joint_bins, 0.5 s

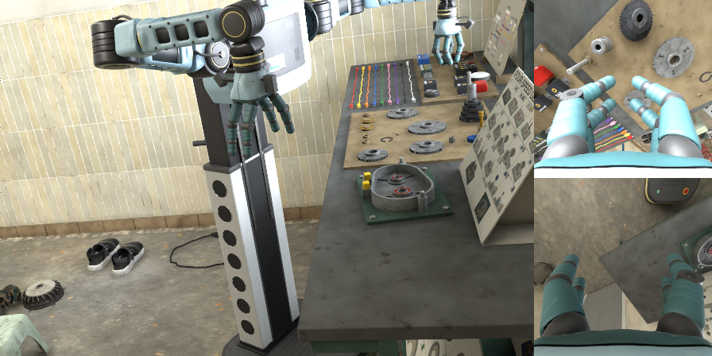R joints 7 108 2 106 -70 93 106, 388 -438 314, 0 0 -100, 0 100 0, 112, tips 19 -66 131, 19 66 131, -19 66 131, -19 -66 131. L joints 88 106 -89 90 -89 89 -116, 305 619 196, 0 -1 -100, -16 -99 1, 20, tips 19 19 131, 19 -18 131, -19 -18 131, -19 18 132. Torso joints 780. Base. Camera 1123 -1260 677, -62 69 -37, 77 61 -16

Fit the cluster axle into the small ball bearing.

130 128 127 128 128 128 128 255 128 128 128 128 128 128 128 128 128 128 128 128 111 85 117 25 146 106 87 55 128 127 128 128 128 128 128 129 128 128 127 127 128 128 128 128
